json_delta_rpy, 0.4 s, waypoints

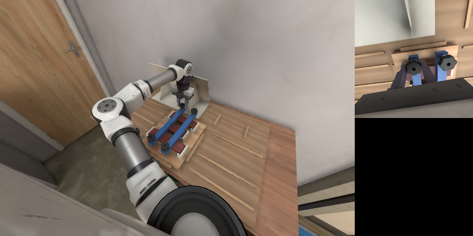R 769 170 134, 0 0 -100, -17 -99 0, 37. Base. Camera 246 26 589, 66 22 -72, 32 -95 0

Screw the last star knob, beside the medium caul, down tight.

{"arm": {"position": {"x": 0.8, "y": 0.3, "z": 0.0}, "rotation": {"roll": 0.1, "pitch": -0.3, "yaw": -0.3}, "grip": 0.44}, "base": {"forward": 0.1, "left": 0.1, "turn_left": 0.0}}
